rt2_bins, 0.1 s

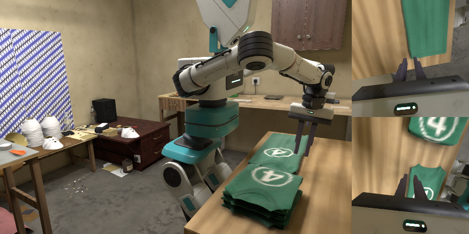R 431 -93 865, -11 0 -99, -99 -1 11, 22. L 429 286 866, -11 0 -99, -99 0 11, 22. Base. Camera 516 -1007 1212, -55 80 -24, 83 55 -4

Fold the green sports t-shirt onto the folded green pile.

0 127 128 130 128 121 128 211 126 128 130 128 121 128 210 128 128 128
